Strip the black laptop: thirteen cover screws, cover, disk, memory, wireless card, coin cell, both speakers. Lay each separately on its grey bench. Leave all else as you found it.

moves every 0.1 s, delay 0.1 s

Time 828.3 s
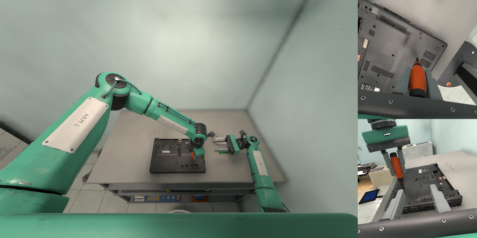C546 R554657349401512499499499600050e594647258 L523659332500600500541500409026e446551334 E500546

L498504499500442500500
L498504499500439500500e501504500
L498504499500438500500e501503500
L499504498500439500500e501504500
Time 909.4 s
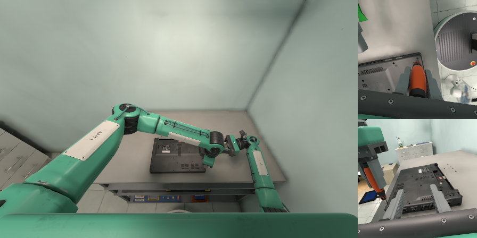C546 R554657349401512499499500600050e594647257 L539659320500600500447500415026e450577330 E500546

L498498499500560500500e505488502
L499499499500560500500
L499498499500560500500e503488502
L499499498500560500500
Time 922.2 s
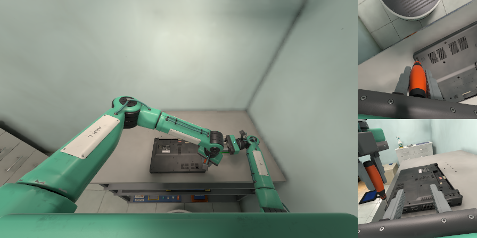C546 R554657349401512499499500600050e594647257 L539659320500600500437500577026e452571331 E500546

L499499499500560500500e503490501
L498499499500560500500
L499498500500560500500
L499499499500560500500e505494500
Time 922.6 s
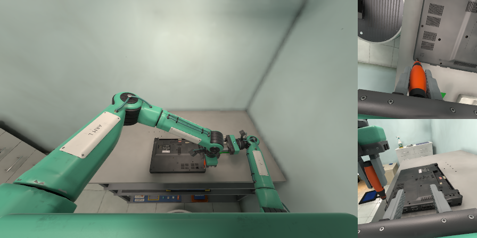C546 R554657349401512499499500600050e594647257 L539659320500600499520501598026e453568332 E500546

L499499499500560500500
L500499499500560500500e504493500
L500499499500561499500
L499499500500560499500e504495500
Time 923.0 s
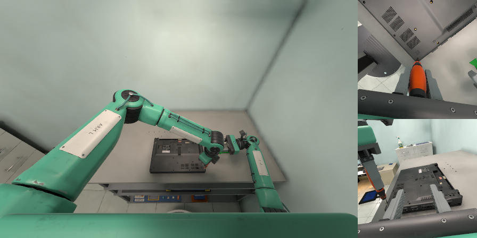C546 R554657349401512499499499600050e594647257 L539659320500600499589500545026e455565332 E500546

L499499500500560500500
L500499499501560500500
L499499499500559499500e503495500
L499499499500560500500
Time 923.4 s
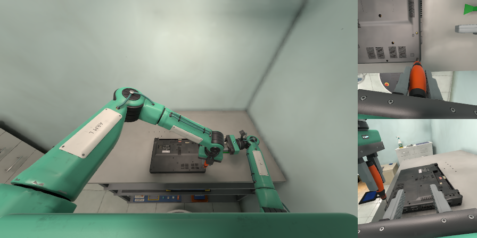C546 R554657349401512499499500600050e594647257 L539659321500600500591500458026e456562332 E500546

L499498499500560500500
L499499498500560500500e501496500
L499500498500557500500
L499502499500536500500
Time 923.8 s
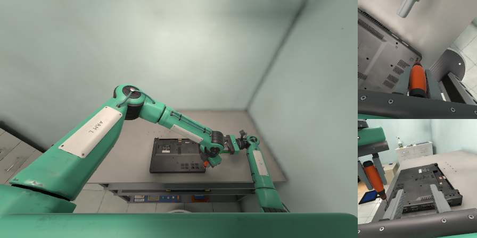C546 R554656349401512499499500600050e594647257 L539659320500600500527500404026e457560332 E500546

L499505499500509500500
L499505499500477499500
L499505499500453499500e498505500
L499505500500441500500
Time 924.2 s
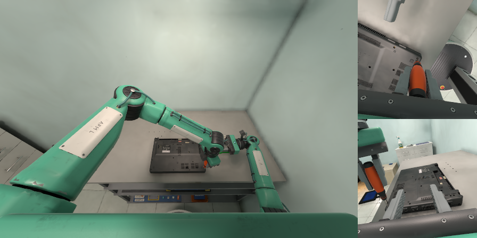C546 R554656349401512499499499600050e594647258 L539659321500600500548500412026e457561332 E500546

L499505500500438500500
L499505499500439500500e496508500
L498505499500438500500e497507500
L498505499500438500500e498510499
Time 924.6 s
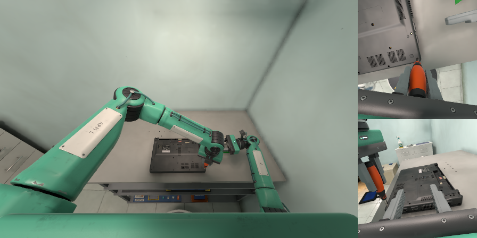C546 R554656349401512499499499600050e594647258 L539659321500600500598500482026e456563332 E500546

L498505499500438500500e497512499
L498505499500438500500e498511499
L498505499500438500500e495510500
L498505499500438500500e496512499
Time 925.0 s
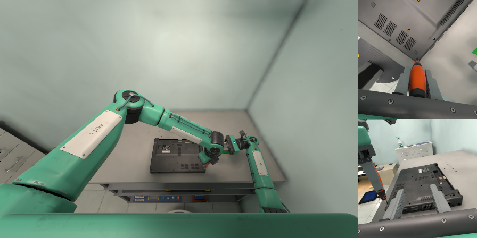C546 R554657349401512499499499600050e594647258 L539659321500600500575500566026e455566332 E500546

L498505499500438500500e496512499
L498505499500439500500e496511499
L498505499500439500500e496512499
L498505499500437500500e495512499
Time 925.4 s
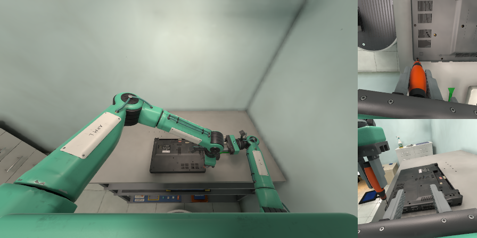C546 R554657349401512499499499600050e594647258 L539659321500600500496500600026e453569332 E500546

L498505499500437500500e495512499
L498505499500438500500e495514498
L499505499500439499500e494514498
L499505499500438499500e495514498
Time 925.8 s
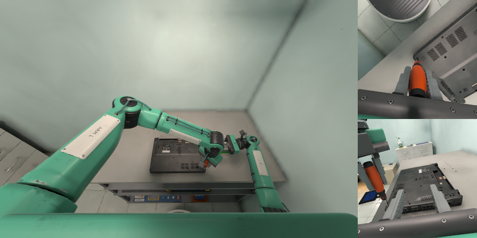C546 R555657349401512499499499600050e594647258 L539659321500600500420500559026e452573331 E500546

L499505499500438500500
L499505499500438500500
L499505499500438499500e496518496
L498505499500438499500e495517496
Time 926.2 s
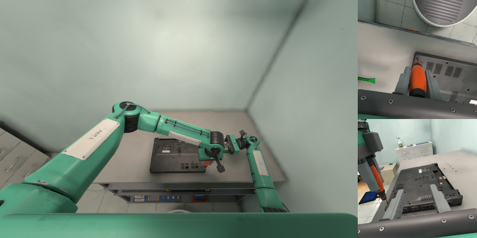C546 R554657349401512499499499600050e594647258 L539659321500600500404500474026e450578330 E500546

L498505499500438499500e495517496
L499505499500438499500e496519495
L499504500500442500500e496518495
L499501500500463500500e497511497
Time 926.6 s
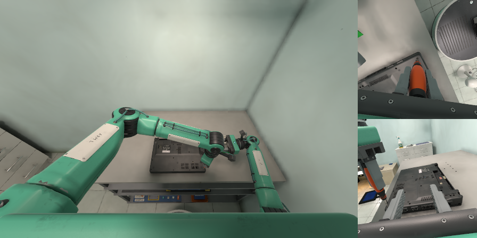C546 R555657349401512499499499600050e594647258 L539659321500600500458500409026e449584329 E500546

L498498499500485499500
hold
L499498499500499500500
hold
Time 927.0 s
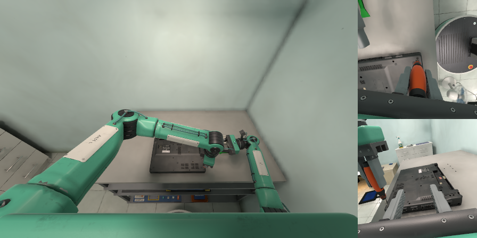C546 R554656349401512499499500600050e594647257 L539659320500600500470500405026e448585328 E500546

hold
L499499499500525500500
L499499499500550500500e503488503
L499499498500559500500
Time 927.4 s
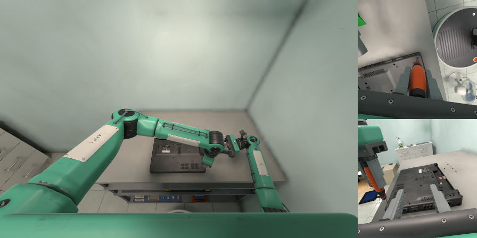C546 R554657349401512499499500600050e594647257 L539659320500600500438500422026e448583329 E500546

L499498499500559500500e504484504
L499499499500559500500
L499498499500561500500e504486503
L498499499500560500500
